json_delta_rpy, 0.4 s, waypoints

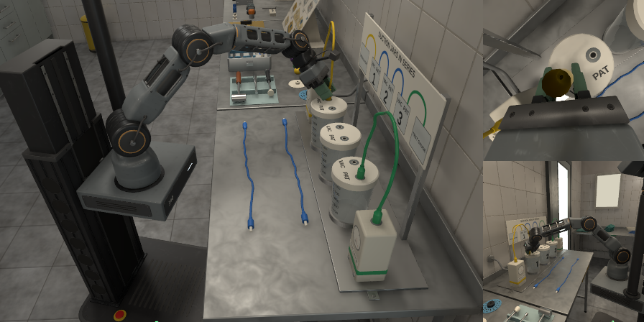R 614 326 195, 63 -15 -76, -23 -97 0, 28. Base. Camera 641 -838 795, -22 76 -61, 97 24 -5

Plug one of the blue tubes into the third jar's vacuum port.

{"arm": {"position": {"x": -48.6, "y": -2.7, "z": 10.8}, "rotation": {"roll": -6.9, "pitch": 2.9, "yaw": 8.4}, "grip": 0.45}, "base": {"forward": -0.1, "left": 0.0, "turn_left": 0.0}}
